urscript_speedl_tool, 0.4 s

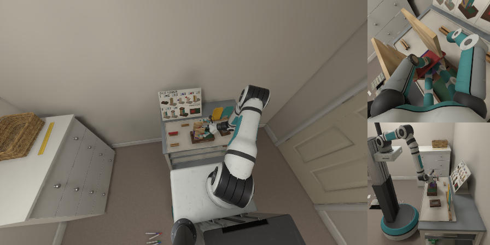R 155 902 565, -78 58 23, 61 79 7, 5, tips 0 -7 145, 64 -21 147, 7 10 147, -8 10 146, -63 -21 147. Base. Camera 1050, 0 82 58, 100 0 0

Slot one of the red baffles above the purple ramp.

speedl(in_tool([-0.001, 0.000, 0.004, 0.00, 0.00, 0.00]), a=5)
rq_move(221)
set_thumb([0.000, -0.051, 0.009])
set_index([0.000, 0.000, 0.000])
set_middle([0.019, 0.032, 0.009])
set_ring([-0.016, 0.029, 0.007])
set_little([0.000, 0.000, 0.000])
set_base([0.000, 0.000, 0.000])
